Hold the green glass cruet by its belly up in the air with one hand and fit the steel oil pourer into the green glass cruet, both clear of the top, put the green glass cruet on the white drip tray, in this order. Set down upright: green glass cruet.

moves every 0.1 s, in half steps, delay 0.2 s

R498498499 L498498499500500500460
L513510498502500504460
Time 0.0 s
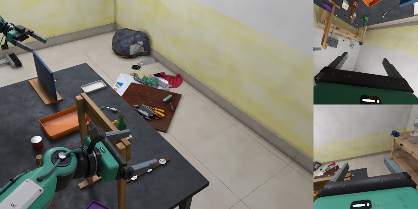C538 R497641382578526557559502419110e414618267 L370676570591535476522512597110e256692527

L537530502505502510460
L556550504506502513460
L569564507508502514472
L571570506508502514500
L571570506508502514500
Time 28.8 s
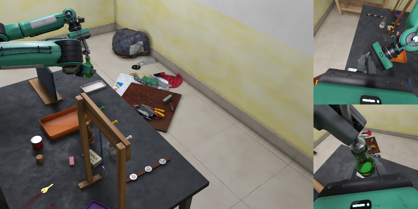C538 R419731610528558576594499466052e423642497 L419703604547570446421506439007e306678598

L495500497502500501500
hold
hold
hold
hold
L497500498502500501517
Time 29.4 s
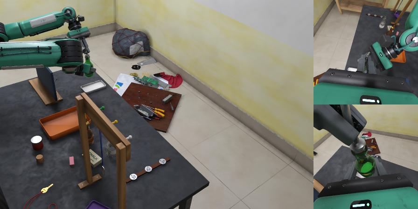C538 R418729610528557577594499466052e424641497 L419701603547570446421506439007e307678599

hold
hold
hold
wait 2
R497498501 L482478515498500499500e500494504
R497500501 L468458532
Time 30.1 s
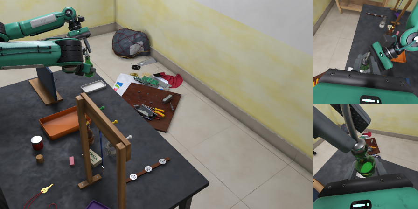C538 R418729610528558577594499466052e424641497 L419702603546571447421506439024e307677599

R496500502 L455448550
R495502504 L445444562
R495516511 L440446571
R495532523499498502500 L441450576
R496544533 L447462571
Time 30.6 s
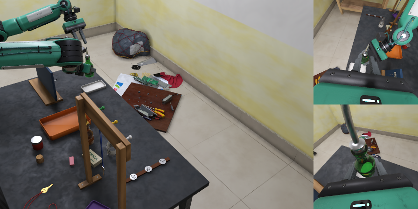C538 R418730610528558577594499466052e423641498 L410692614547571447421506439024e302677605

R497552538 L457472558
R496564545498500499500 L472484534
R498570546 L488492512
R497564538 L494498501e509494494
R499550525500498500500 Le510496492
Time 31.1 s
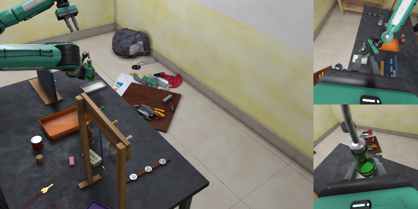C538 R418744620527559576594499467052e418652507 L399683631547570446421506439024e296672614

R498526511
R497506501500500500500 L498496496501500498500
hold
hold
hold
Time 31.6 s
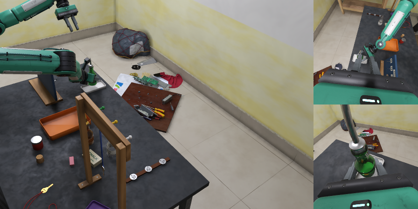C538 R418755626526559576595499468052e412663514 L399683631547570446421506439024e297672613

hold
L497498498
R499496497
L498498496
R499498497
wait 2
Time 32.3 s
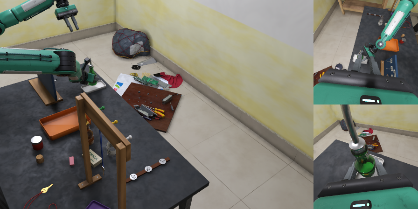C538 R419755626527559576595499468052e412663513 L399683631547570446421506439024e296672613

R498496499
R501502498
R501514498499500502500 L497498498
R501522498
R499526497
R499524497
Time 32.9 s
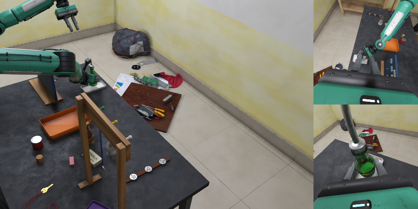C538 R419757626526560576595500467052e411664514 L399683631547570446421506439024e297672613

R497520498
R497512498
hold
hold
hold
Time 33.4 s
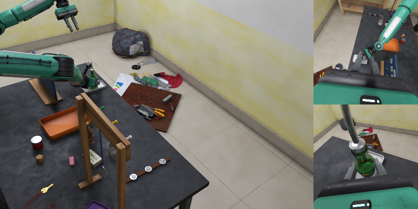C538 R420762626526559576595500468052e409670513 L399683631547570447421506439024e297672613

hold
R497506498497500501520
hold
R497502501500500500500
R497498498
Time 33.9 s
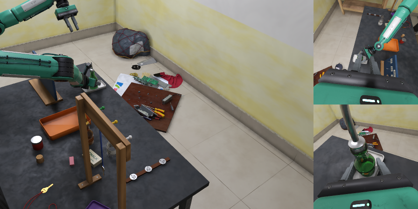C538 R420763626526560576595500467065e409670514 L399683631547570446421506439024e297672613

R494488487
R489470472
R486458458e529458476
R482448449
R479442442
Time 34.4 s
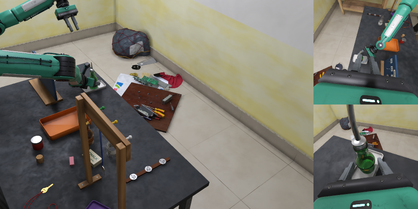C538 R418760622526560576595500467072e411667511 L399683631547570446421506439024e297672613

R477440439
R479444442
R483454452
R488468469
R494484487
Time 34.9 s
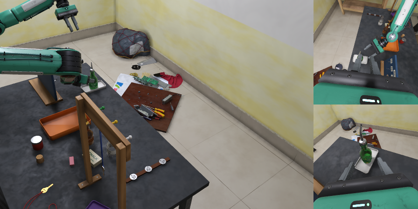C538 R413745607526560576594500467072e421654499 L399683631547570446421506439024e297672613

hold
hold
hold
hold
hold
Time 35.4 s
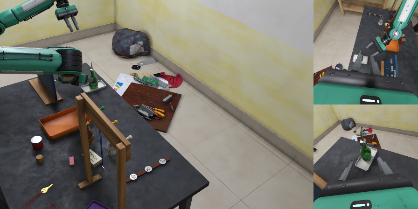C538 R412743604526560576595500467072e423650496 L399683631547570446421506439024e297672613

hold
hold
hold
hold
hold
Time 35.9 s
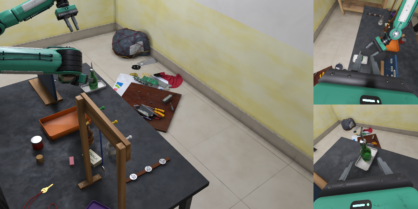C538 R412743604526560576595500467072e423650496 L399683631547570446421506439024e297672613

hold
hold
hold
hold
hold
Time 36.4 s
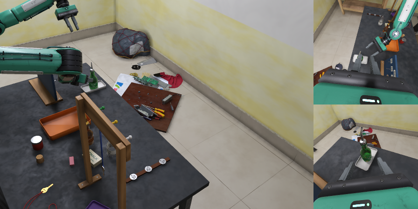C538 R412743604526560576595500467072e423650496 L399683631547570446421506439024e297672613

done
